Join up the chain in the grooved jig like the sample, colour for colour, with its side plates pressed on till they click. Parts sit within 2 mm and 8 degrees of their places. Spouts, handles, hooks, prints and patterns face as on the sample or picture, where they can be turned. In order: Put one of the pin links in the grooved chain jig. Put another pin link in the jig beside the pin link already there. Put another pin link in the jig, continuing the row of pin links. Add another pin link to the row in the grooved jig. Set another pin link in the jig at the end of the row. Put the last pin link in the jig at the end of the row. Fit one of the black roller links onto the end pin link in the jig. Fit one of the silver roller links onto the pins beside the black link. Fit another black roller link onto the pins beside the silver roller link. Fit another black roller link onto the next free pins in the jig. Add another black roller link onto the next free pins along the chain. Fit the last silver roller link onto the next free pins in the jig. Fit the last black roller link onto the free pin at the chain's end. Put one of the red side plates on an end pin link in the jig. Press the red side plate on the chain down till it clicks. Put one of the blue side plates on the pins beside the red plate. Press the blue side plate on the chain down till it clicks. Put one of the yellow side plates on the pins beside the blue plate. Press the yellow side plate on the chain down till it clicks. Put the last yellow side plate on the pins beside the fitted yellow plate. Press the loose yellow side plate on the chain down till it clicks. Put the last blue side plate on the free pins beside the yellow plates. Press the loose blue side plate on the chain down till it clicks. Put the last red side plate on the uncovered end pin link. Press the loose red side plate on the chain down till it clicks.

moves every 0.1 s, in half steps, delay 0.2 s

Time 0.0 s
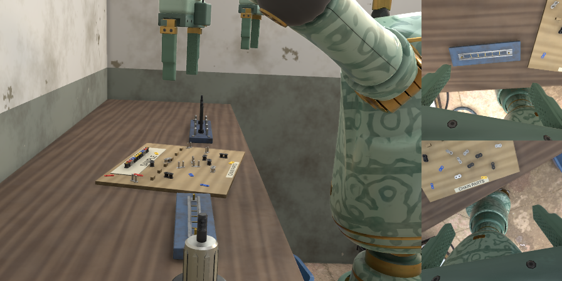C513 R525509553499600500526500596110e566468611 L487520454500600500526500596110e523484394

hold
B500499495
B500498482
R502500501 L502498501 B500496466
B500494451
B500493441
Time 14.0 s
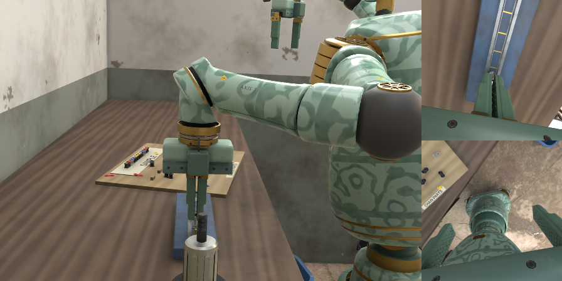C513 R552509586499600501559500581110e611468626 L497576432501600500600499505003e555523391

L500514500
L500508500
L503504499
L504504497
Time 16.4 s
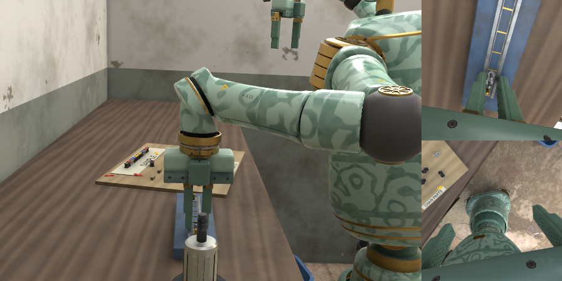C513 R552508586499600501559500581110e611468626 L497580432501600500600499505016e556524391

L499474522500506500500
L495482545500514500500
L491490575500522500500e431492510
L489496599500528500500
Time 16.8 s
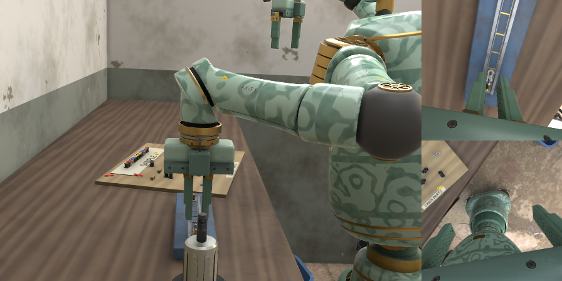C513 R553508586499600501559500581110e611468626 L497575435501600500600499502016e552522391

L487500610500532500500
L486500611500532500500
L486500611502532501500
L488500612502532501500
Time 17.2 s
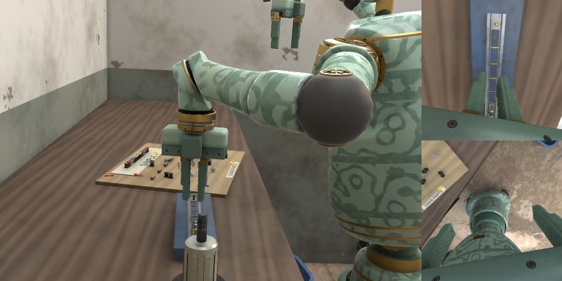C513 R552508586499600501559500581110e611468626 L494574459501600499598499478016e529518397

L487498614502532501500
L485498613502532501500
L486498611502532501500e409474598
L486498611502530501500
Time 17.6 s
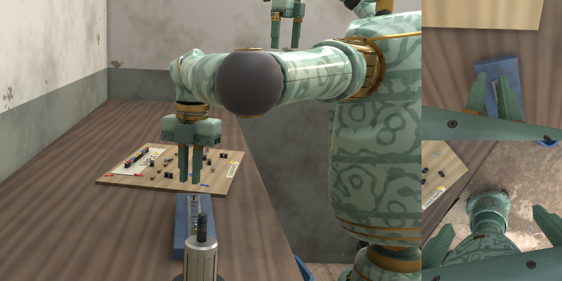C513 R552509586499600501559500581110e611468626 L491574484500600499589499455016e505513414

L485498613502530501500
L485500613502532501500
L485498613502532501500
L486498611502532501500
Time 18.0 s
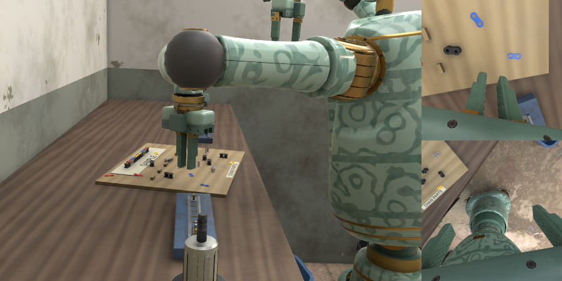C513 R552509586500600501559500581110e611468626 L488575508500600499576499435016e489509438

L487500602502530501500
L488504587502524501500
L492512555502516501500
L495518525502510501500
